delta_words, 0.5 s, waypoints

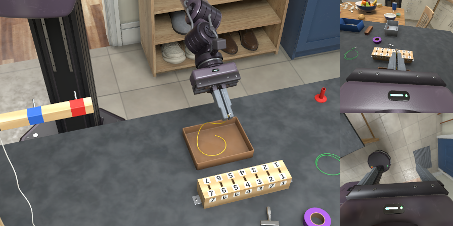R -821 465 821, 0 100 0, -100 0 2, 110. L 132 814 759, 27 41 -87, -96 -1 -30, 3. Camera 974, 0 73 68, 100 0 0

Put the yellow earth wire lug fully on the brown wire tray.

R right 0 tipaway 0 L right 28 down 93 near 16 tipaway 17 cw 1 tipleft 5 close 3
